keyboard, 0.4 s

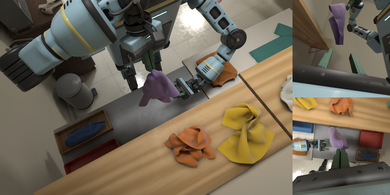R -16 471 291, 17 94 -31, -68 -12 -73, 2. L 77 806 353, -66 -63 -42, -53 -1 85, 50. Base. Camera 1045, -5 93 37, 100 6 0

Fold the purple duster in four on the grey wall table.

R> z2 L> a14 r9 s17 k3 e6 j6
